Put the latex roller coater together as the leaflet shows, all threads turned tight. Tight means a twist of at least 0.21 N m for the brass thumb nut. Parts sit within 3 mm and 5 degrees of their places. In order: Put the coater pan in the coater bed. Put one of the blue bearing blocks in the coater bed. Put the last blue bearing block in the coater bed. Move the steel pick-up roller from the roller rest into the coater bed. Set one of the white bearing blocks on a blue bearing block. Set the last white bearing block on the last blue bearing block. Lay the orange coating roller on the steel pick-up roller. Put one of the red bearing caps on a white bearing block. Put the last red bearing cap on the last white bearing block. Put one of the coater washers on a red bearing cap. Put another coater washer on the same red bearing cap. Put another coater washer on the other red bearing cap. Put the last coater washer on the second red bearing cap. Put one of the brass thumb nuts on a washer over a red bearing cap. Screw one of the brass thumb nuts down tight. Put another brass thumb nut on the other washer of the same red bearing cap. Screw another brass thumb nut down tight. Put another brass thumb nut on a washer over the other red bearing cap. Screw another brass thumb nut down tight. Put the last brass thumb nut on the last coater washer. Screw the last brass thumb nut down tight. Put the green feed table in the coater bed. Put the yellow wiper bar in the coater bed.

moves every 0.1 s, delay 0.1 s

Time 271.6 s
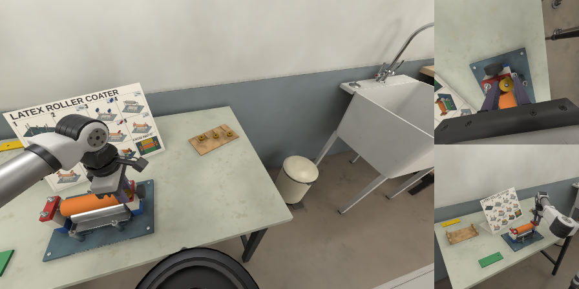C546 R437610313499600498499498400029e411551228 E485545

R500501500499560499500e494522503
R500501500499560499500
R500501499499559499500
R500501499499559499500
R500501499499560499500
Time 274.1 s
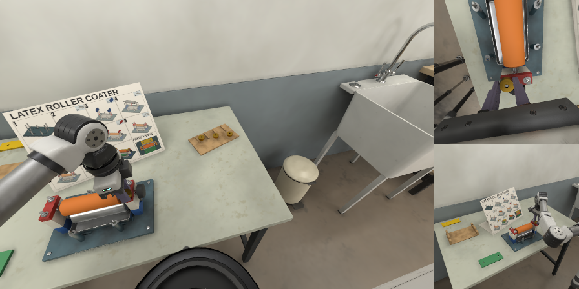C546 R437610313499600498470502595027e408565230 E485545

R500500500500512500500
R500500500500512500500e501493498
R500500500500512500500e503483497
R500500500500509500500
R500500500500507500500
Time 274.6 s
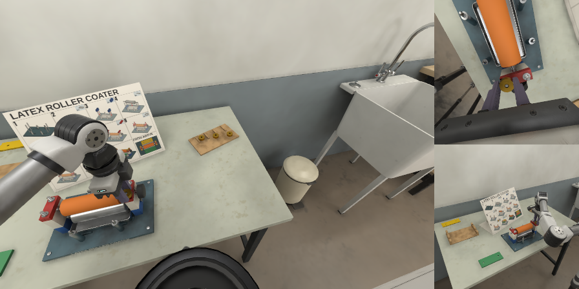C545 R437610313499600498488502599027e409561229 E485545

R500500500500498500500
hold
hold
hold
hold
R500500500500499500510
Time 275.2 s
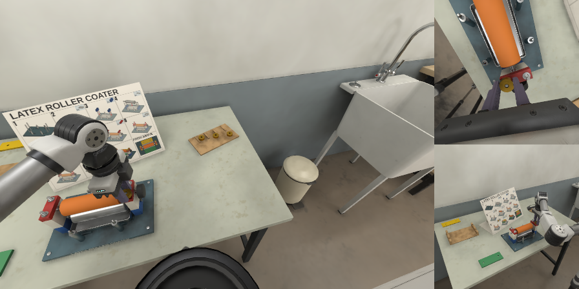C546 R437610313499600498488502599027e409561229 E485545

R500500500500499500508
hold
hold
hold
R500499500
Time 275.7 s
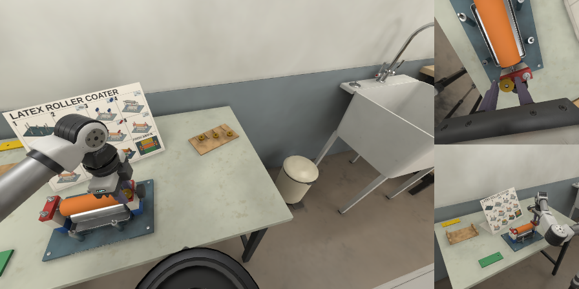C546 R437610313499600498488502599035e409561229 E485545

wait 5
R501500500
hold
hold
hold
R500494500
